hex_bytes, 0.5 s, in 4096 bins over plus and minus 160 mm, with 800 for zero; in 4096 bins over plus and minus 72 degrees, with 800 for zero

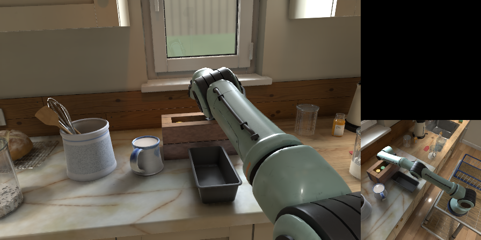R 124 443 962, -3 100 0, 32 1 -95, 0. Camera 1397, -1 35 94, 100 4 0

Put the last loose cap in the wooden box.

80D7FE861800800800FFF
